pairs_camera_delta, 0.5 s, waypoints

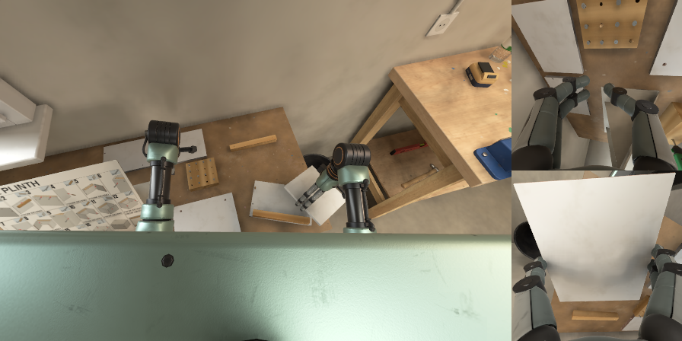R 213 79 751, -14 49 86, -76 50 -41, 126, tips 0 -81 142, 12 81 142, -12 81 143. L -301 -29 765, -28 27 92, 12 96 -25, 19, tips 0 19 146, 12 -18 146, -12 -18 146. Base. Camera 830, 0 -42 -91

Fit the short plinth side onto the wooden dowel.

R: position x=-43 y=-20 z=-12 rotation rx=-9.9 ry=-5.9 rz=+17.7 thumb thumb_x=+0 thumb_y=+40 thumb_z=+9 index index_x=+0 index_y=-33 index_z=+9 middle middle_x=+0 middle_y=-30 middle_z=+9 | L: position x=+0 y=+0 z=+0 grip=+1 thumb thumb_x=+0 thumb_y=+1 thumb_z=-1 index index_x=+0 index_y=+0 index_z=+0 middle middle_x=+0 middle_y=+0 middle_z=+0 | base forward=+0 left=+0 turn_left=+0.0
